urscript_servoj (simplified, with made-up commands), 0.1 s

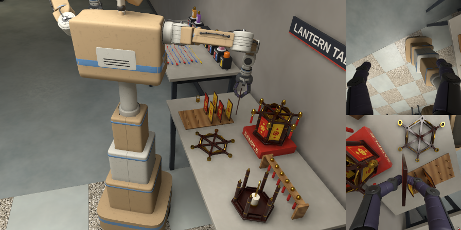R joints 73 108 -99 96 -64 4 -4, 133 -633 335, 1 3 -100, 13 99 3, 0, tips 0 -8 145, 0 9 146. L joints 132 38 -112 112 -84 32 -111, 351 279 572, 0 0 -100, 0 -100 0, 126, tips 0 75 146, 0 -74 147. Torso joints 761. Base. Camera -1255 -453 1231, 78 12 -62, 17 -99 2
right: servoj([1.2679, 1.8772, -1.7297, 1.6775, -1.1131, 0.0691, -0.0615])
right: rq_move(255)
right: set_thumb([0.000, -0.008, 0.145])
right: set_index([0.000, 0.009, 0.146])
left: servoj([2.3083, 0.6663, -1.9543, 1.9517, -1.4575, 0.5597, -1.9350])
left: rq_move(0)
left: set_thumb([0.000, 0.075, 0.146])
left: set_index([0.000, -0.074, 0.147])
set_torso([0.761])
set_base([0.000, 0.000, 0.0000])

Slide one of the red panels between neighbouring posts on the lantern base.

right: servoj([1.2687, 1.8796, -1.7287, 1.6834, -1.1137, 0.0670, -0.0594])
right: set_thumb([0.000, 0.012, 0.134])
right: set_index([0.000, -0.021, 0.128])
left: servoj([2.3094, 0.6711, -1.9544, 1.9564, -1.4574, 0.5579, -1.9350])
set_base([-0.059, -0.011, -0.0991])
